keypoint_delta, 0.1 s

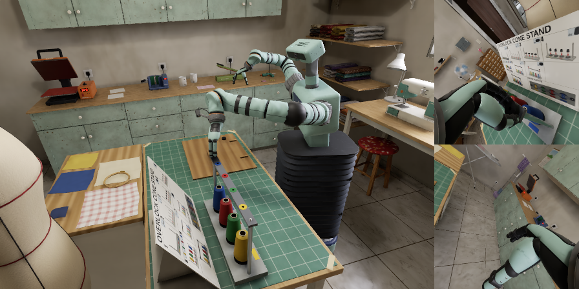R 141 466 1712, 0 100 0, -89 0 45, 81, tips 13 -10 103, 18 89 104, 3 90 105. L -33 487 822, 0 100 0, 5 0 100, 20, tips 13 -21 104, 20 -55 105, 6 -54 105. Base. Camera 1607, -2 48 88, 100 4 0

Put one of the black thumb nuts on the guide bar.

R500500500 L499501500507501483494501516t502490497i500506498m499504498 B500500500
